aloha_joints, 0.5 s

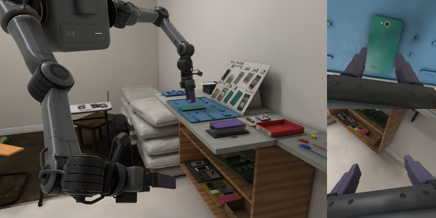R joints 47 3 79 28 -62 -97 86, 592 -241 60, 14 84 -52, 92 8 37, 94. L joints 46 97 -89 113 -44 -19 -29, 266 551 65, 11 13 -99, 76 -64 0, 60. Torso joints 537. Base. Camera 917 -653 412, -55 78 -28, 82 57 -3
[0.807, 1.691, -1.549, 1.969, -0.766, -0.336, -0.513, 0.64, 0.813, 0.053, 1.372, 0.489, -1.088, -1.694, 1.501, 1.00, 0.537, 0.000, 0.000, 0.000]

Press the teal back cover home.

[0.746, 1.877, -1.744, 2.374, -0.138, -0.983, -0.798, 1.00, 0.812, 0.052, 1.372, 0.490, -1.089, -1.694, 1.503, 1.00, 0.536, 0.000, 0.000, -0.001]
